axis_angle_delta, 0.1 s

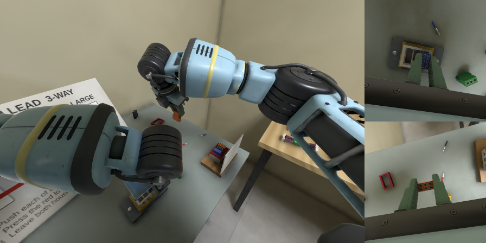R 646 -140 159, 30 -35 -89, -85 -53 -8, 27. L 451 7 65, 36 21 -91, 50 -87 0, 14. Base. Camera 229 -26 420, 77 -24 -59, -30 -95 0

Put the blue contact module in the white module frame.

right position: 0.0 0.0 0.0; gripper: 2.2
left position: 0.0 0.0 -0.5; rotation: -0.78 0.57 -0.26 0.2; gripper: 1.0
base: 0.0 0.0 0.0
